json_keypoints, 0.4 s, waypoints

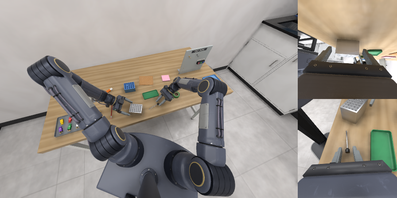R 464 56 25, -55 50 -66, 68 74 0, 34. L 342 264 42, 14 -74 -66, 98 18 0, 100. Camera 40 21 738, 52 15 -84, 28 -96 0
{"right": {"points": [530.4, -4.1, 104.9, 446.0, 36.5, 25.3, 482.1, 75.9, 25.1]}, "left": {"points": [325.5, 352.7, 120.7, 400.7, 274.5, 41.8, 282.7, 252.5, 42.4]}}

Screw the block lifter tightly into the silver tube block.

{"right": {"points": [526.9, -1.4, 95.0, 442.6, 39.2, 15.3, 478.7, 78.7, 15.1]}, "left": {"points": [328.4, 339.8, 109.6, 403.7, 261.7, 30.6, 285.8, 239.7, 31.1]}}
